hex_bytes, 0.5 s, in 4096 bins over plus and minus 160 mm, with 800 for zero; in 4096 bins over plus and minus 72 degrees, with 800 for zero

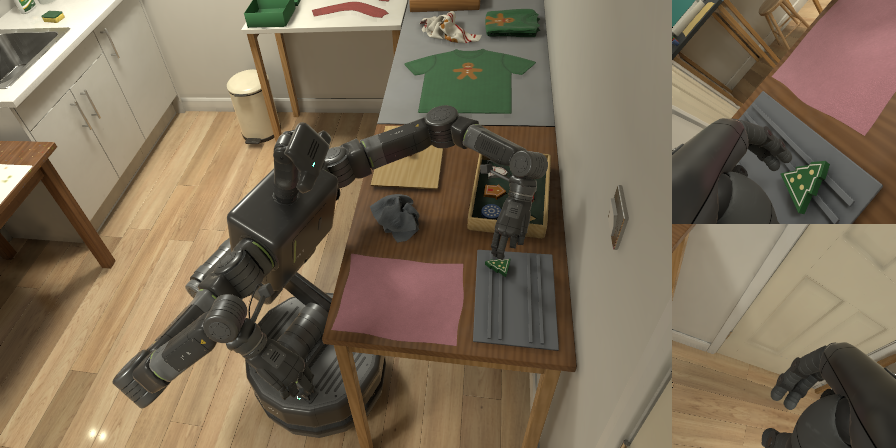R -229 1042 558, 0 100 0, 87 0 -49, 25, tips 15 26 125, 24 67 126, 6 67 125, -10 40 66, -21 39 59. L 292 1150 979, 1 100 0, 49 -1 87, 61, tips 15 -8 125, 24 -84 126, 6 -85 126, -10 -40 66, -22 -39 59. Base. Camera 1232, -10 72 69, 99 14 0

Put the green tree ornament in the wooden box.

7FF801801800800800BBE8008008008008008008008008008008008008008008007FA71B8DE8008008605CF800800800800800800800800800800800800800800800800800800
